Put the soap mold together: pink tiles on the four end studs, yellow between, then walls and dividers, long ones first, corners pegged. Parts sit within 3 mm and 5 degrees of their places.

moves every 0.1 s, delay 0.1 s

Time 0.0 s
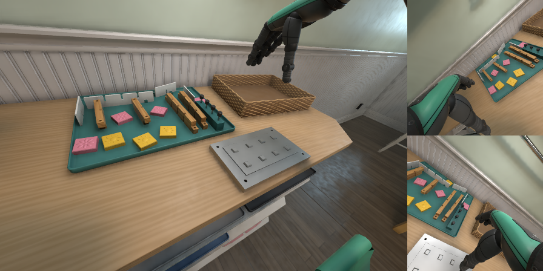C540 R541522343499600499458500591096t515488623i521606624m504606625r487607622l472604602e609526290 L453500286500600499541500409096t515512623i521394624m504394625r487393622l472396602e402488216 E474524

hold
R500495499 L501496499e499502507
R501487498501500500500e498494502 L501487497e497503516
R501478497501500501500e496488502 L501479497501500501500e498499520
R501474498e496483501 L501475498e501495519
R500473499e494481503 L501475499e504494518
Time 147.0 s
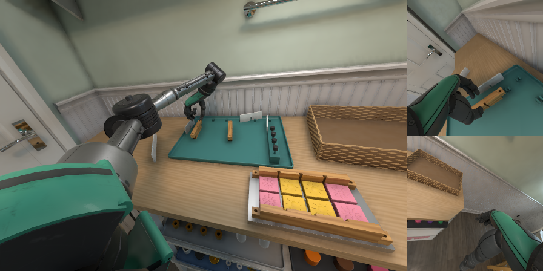C533 R628527220499600500574501567096t515488623i521606624m504606625r487607622l472604602e595536143 L482577410496600501596504473027t515474624i524432625m506433625r490460566l479461560e453537337 E548525

hold
hold
hold
hold
hold
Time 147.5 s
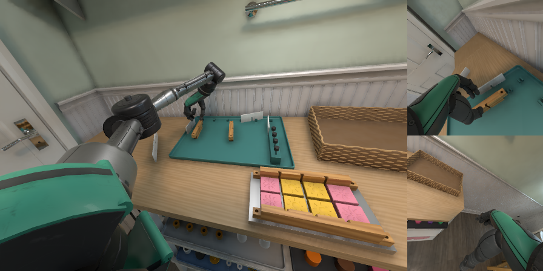C533 R628527220499600500574500567096t515488623i521606624m504606625r487607622l472604602e596536144 L482577410497600501596503473027t515474624i524432625m506433625r490460566l479461560e452537338 E548525

hold
E499500
E483502
E456506
E427510
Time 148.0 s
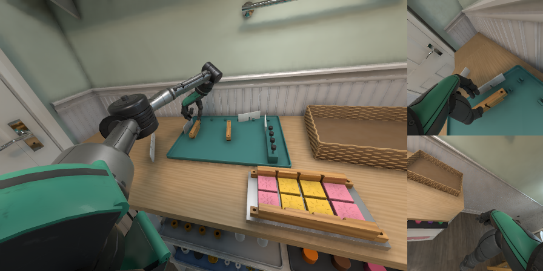C533 R628527225499600500571500570096t515488623i521606624m504606625r487607622l472604602e599536147 L476577409497600501597503477027t515474624i524432625m506433625r490460566l479461560e449536336 E546526

E412512
E420511
E447507
hold
hold
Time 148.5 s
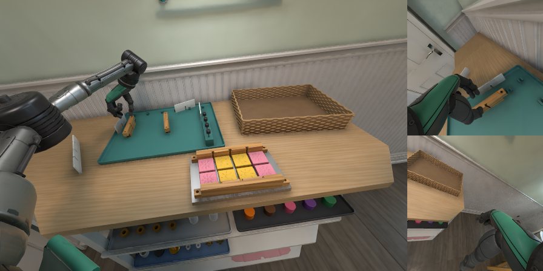C539 R620525272499600500540500591096t515488623i521606624m504606625r487607622l472604602e621534190 L410575387497600499599503514027t515474624i524432625m506433625r490460566l479461560e412534309 E525529

hold
hold
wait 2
L498502500500499500500
L496504500
L497509500500499500500
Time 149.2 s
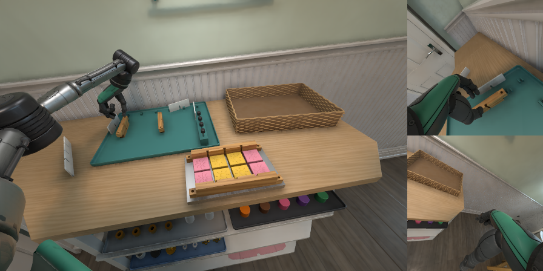C539 R619525275499600500539500592096t515488623i521606624m504606625r487607622l472604602e622534192 L406576386497600499598503517027t515474624i524432625m506433625r490460566l479461560e411535308 E523529

L499513500
L500516500
L500517500
L500516500
L500514499
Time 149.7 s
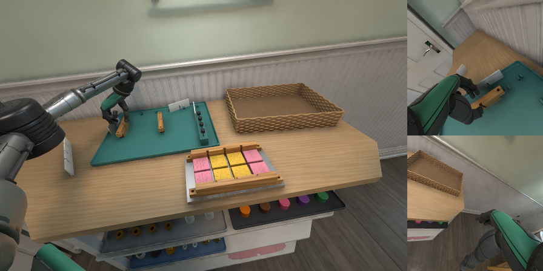C539 R619525275499600500539500592096t515488623i521606624m504606625r487607622l472604602e622534192 L406584386497600499598503518027t515474624i524432625m506433625r490460566l479461560e411538308 E523529

L500510500
L500506500
L500502500
hold
hold
L500500499t500496500i500504500m500505500
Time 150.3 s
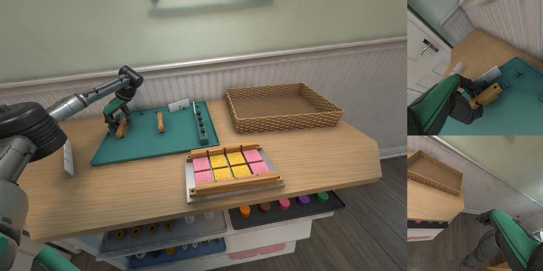C539 R619525275499600500539500592096t515488623i521606624m504606625r487607622l472604602e622534192 L406588386497600499598503518027t515474624i524432625m506433625r490460566l479461560e411539308 E523529

hold
Lt500496500i500504500m500505500
Lt500496500i500504500m500505500
Li500504500m500505500
Lt500497500i500504500m500505500
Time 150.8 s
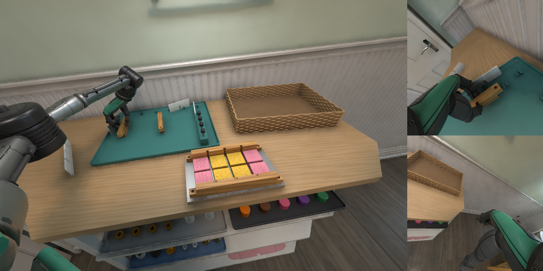C539 R619525275499600500539500592096t515488623i521606624m504606625r487607622l472604602e622534192 L406588386497600499598503518016t515470624i524437625m506439626r490460566l479461560e411539308 E523529

Lt500501500i500504500m500500499
Lt500497499i500501500m500502499
Lt501490497i499503499m500505498r500500498l500500498
Lt502483495i499505498m500508497r500500497l501500497
Lt502482494i499507497m500509496
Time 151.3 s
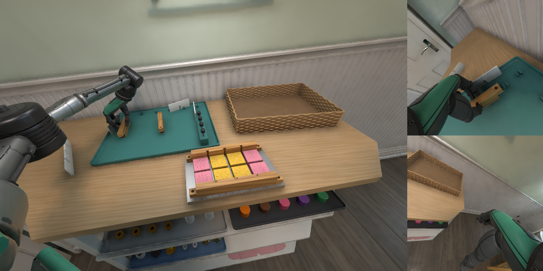C539 R619525275499600500539500592096t515488623i521606624m504606625r487607622l472604602e622534192 L406588386497600499598503518014t515469624i524440625m506440626r490460565l478461559e411539308 E523529

Lr500500497l501499497
L500496500t501484495m499509496r500500497
L500491500l500500498
L500480500r500500497l500500498
L500467500
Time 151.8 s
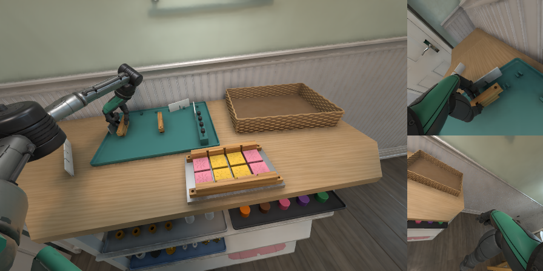C539 R619525275499600500539500592096t515488623i521606624m504606625r487607622l472604602e622534192 L406585386497600499598503518012t515468624i524440625m506441625r490460561l479460555e411538308 E523529

L506460497500504500500r500499497l500499498
L515461493500510500500e491483494
L527470488500518501500r500499498l500499498e485484490
L540485482500526500500e479492485
L548496478500532500500r499499498
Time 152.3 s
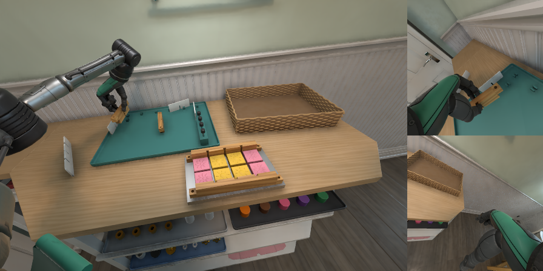C539 R619525275499600500539500592096t515488623i521606624m504606625r487607622l472604602e622534192 L415567382496600500600504497012t515468624i524440625m506441625r490459558l478459552e407531305 E523529

L551499477499534500500
L552499477499534499500
L552500477500535499500
L552500477500535499500
L553500477499535499500e496497496
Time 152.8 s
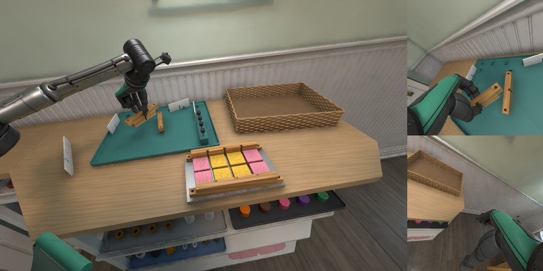C539 R619524274499600500539500592096t515488623i521606624m504606625r487607622l472604602e622534192 L443566369497600503578505438012t515468624i524440625m506441625r490458556l478459551e398532298 E523529

L553500477499535499500
L553500477500535499500
L552501477500535499500
L552500478500535499500
L553500478499535499500
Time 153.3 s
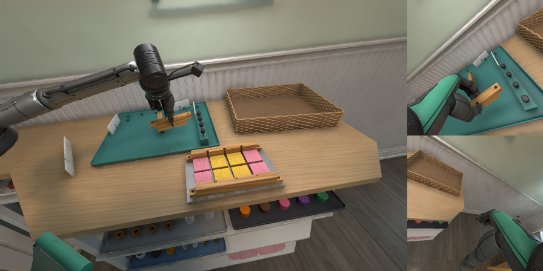C539 R619525275499600500539500592096t515488623i521606624m504606625r487607622l472604602e622534192 L474567355499600504518504402012t515468624i524440625m506441625r490458556l478459551e398532298 E523529

L553500477499535499500e508496507
L553500477500535499500
L553499477500535499500
L553499477500535499500
L552499478500535499500
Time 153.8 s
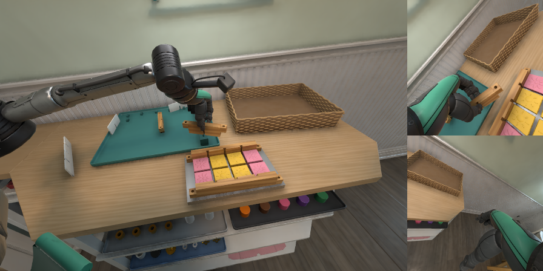C539 R619525275499600500539500592096t515488623i521606624m504606625r487607622l472604602e622534192 L499567344501600504460504408012t515468624i524440625m506441625r490458556l478459551e403531303 E523529

L552500478500535499500e522497514
L553500478499535498500
L553499478499535498500
L553499478500534499500
L549504480500531499500
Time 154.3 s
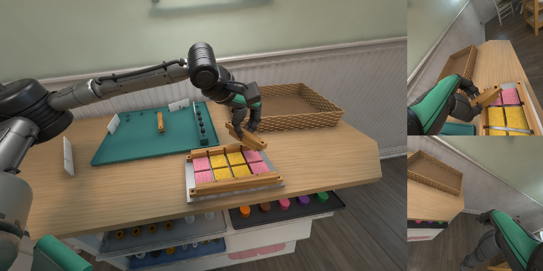C539 R619525275499600500539500592096t515488623i521606624m504606625r487607622l472604602e622534192 L527567331503600501412503452012t515468624i524440625m506441625r490458556l478459551e418530311 E523529

L542512483499527498500
L530516488499519498500e524509507
L515516494500510499500
L505511498500504499500
L501505500
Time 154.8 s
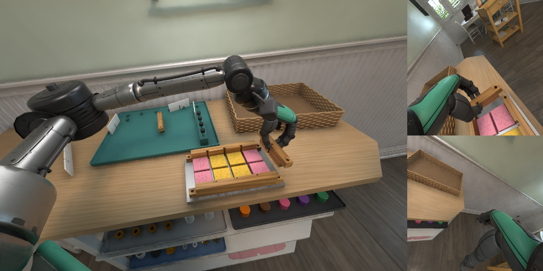C539 R619525275499600500539500592096t515488623i521606624m504606625r487607622l472604602e622534192 L543573324504600500401503486012t515468624i524440625m506441625r490458556l478459551e433534316 E523529

hold
hold
hold
L499500500502501500500
L498500501503502500500
L498501501502502500500
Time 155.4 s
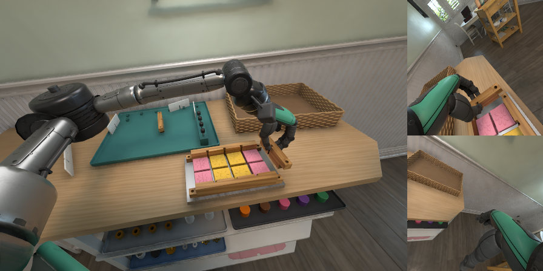C539 R619525275499600500539500592096t515488623i521606624m504606625r487607622l472604602e622534192 L543574324504600502401504488012t515468624i524440625m506441625r490458556l478459551e432535316 E523529

L499503500
L500507500
L500510500
L500509499
L500505499
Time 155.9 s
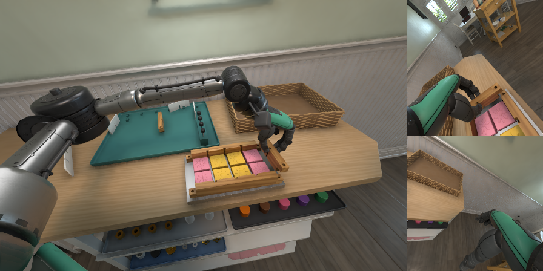C539 R619525275499600500539500592096t515488623i521606624m504606625r487607622l472604602e622534192 L543578324504600502401505489012t515468624i524440625m506441625r490458556l478459551e432536316 E523529

L500502500
hold
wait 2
L499499499
L498500499
L498500500
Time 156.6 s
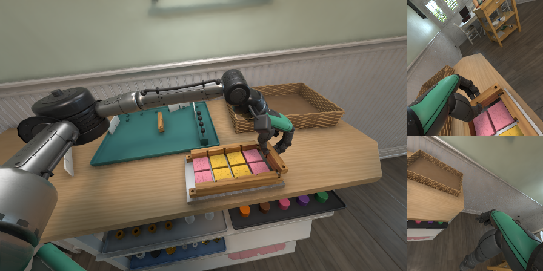C539 R619525275499600500539500592096t515488623i521606624m504606625r487607622l472604602e622534192 L543579324504600502401505489012t515468624i524440625m506441625r490458556l478459551e432537316 E523529

L499501500
L500502500
L500503500
L500505500
L499507499
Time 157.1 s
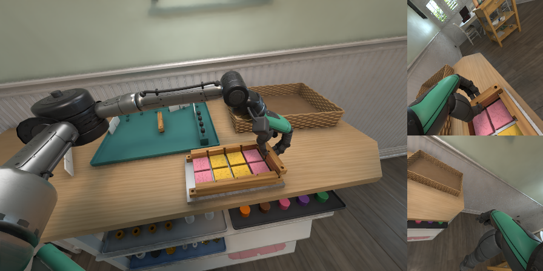C539 R619525275499600500539500592096t515488623i521606624m504606625r487607622l472604602e622534192 L542580324504600502401505489012t515468624i524440625m506441625r490458556l478459551e431537316 E523529

L499509499
L499509500
L499507500
hold
L500501500
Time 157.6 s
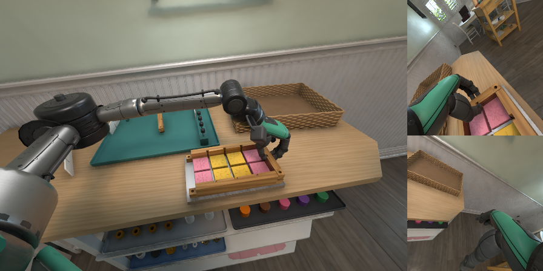C539 R619525275499600500539500592096t515488623i521606624m504606625r487607622l472604602e622534192 L542584324504600502401505489012t515468624i524440625m506441625r490458556l478459551e431539316 E523529

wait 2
Lt500488496i499505498m500507497r500499500
Lt500496499i500502499m500502499
Lt500501500i500499500m500499500r500501500
Lt500501500i500499500m500499500r500501500
Lt500502500i500498500m500498500
Lt500502500i500498500m500498500
Lt500504500i500496500m500496500
Lm500496500
Lt500502500m500495500r500501502l500501504
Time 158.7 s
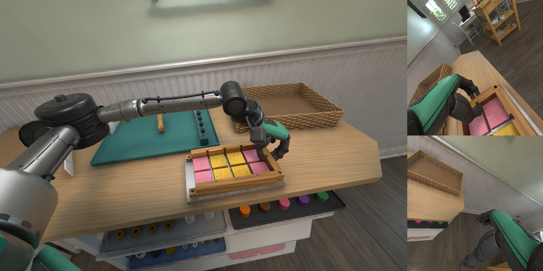C539 R619525275499600500539500592096t515488623i521606624m504606625r487607622l472604602e622534192 L542585324504600502401505489020t515472624i524437625m506437626r490459556l478459552e431539316 E523529

Li500498501m500497500r500501506l500501503
L500498500r500501505l501502504
L500494500l501501504
L499487500r500500502l501501504
L495477502r500500502l500500503e496488499
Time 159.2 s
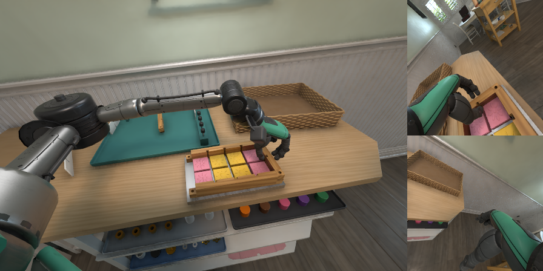C539 R619525275499600500539500592096t515488623i521606624m504606625r487607622l472604602e622534192 L542583324504600502401505489026t515474624i524433626m506433626r490460562l479461557e431538316 E523529

L489471507r500500502
L475476517500499500500r500500502l500500501
L461487526499498500500r500500502
L451495533499498500500r500500502
L447499536500498500500e466502485
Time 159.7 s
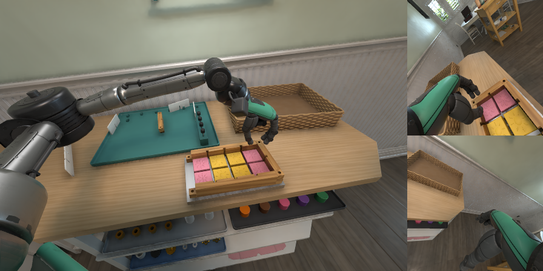C539 R619525275499600500539500592096t515488623i521606624m504606625r487607622l472604602e622534192 L532572332505600502401505488026t515474624i524433626m506433626r490460565l478461559e422536313 E523529

L446500537500498501500e468500484
L446499537499498501500e472501484
L446500537499497501500e478503486
L445500537500497501500e481502487
L445500537500498501500e485501489
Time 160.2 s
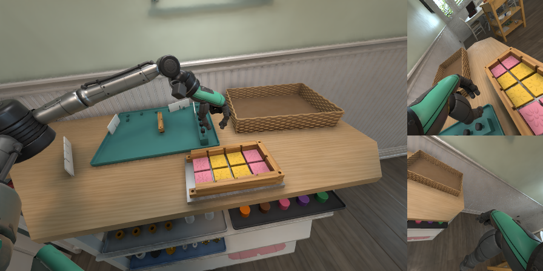C539 R619525275499600500539500592096t515488623i521606624m504606625r487607622l472604602e622534192 L500572354504600502402504483026t515474624i524433626m506433626r490460566l478461559e404537303 E523529

L446500537500498500500e489502492
L446500537500497500500e493501494
L446500536499497501500e498500498
L446499536500498501500e503497503
L447504536500498501500
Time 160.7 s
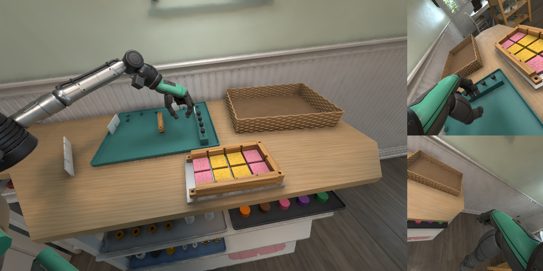C539 R619525275499600500539500592096t515488623i521606624m504606625r487607622l472604602e622534192 L473572373504600501402505479026t515474624i524433626m506433626r490460566l478461559e401538301 E523529

L451512534500498501500
L457521529500498501500
L471521519
L486515510500499501500
L495508504
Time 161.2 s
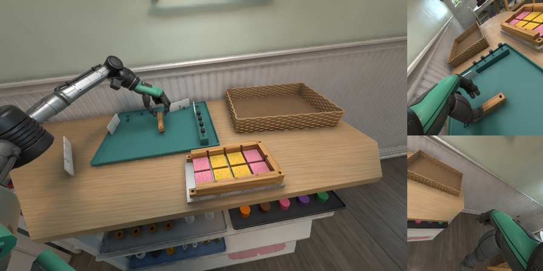C539 R619525275499600500539500592096t515488623i521606624m504606625r487607622l472604602e622534192 L449579389504600501403504476026t515474624i524433626m506433626r490460566l478461559e406539304 E523529

hold
hold
hold
L499502498
L498505497
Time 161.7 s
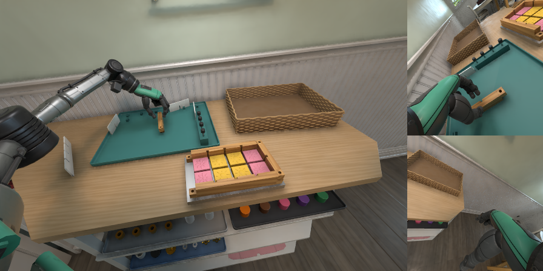C539 R619525275499600500539500592096t515488623i521606624m504606625r487607622l472604602e622534192 L447581390503600501403503475026t515474624i524433626m506433626r490460566l478461559e407540305 E523529

L499510498
L500514499501500500500
L500512500
L500507500
hold
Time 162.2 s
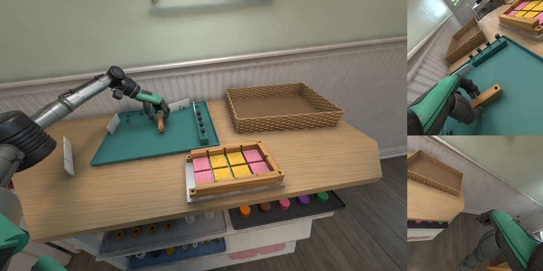C539 R619525275499600500539500592096t515488623i521606624m504606625r487607622l472604602e622534192 L447587389503600501403504475026t515474624i524433626m506433626r490460566l478461559e405542304 E523529

L500500500
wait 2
Lt500496501i500506500m500506500
hold
Lt500496500i500506500m500506500
Lt500494500i499507500m500506500
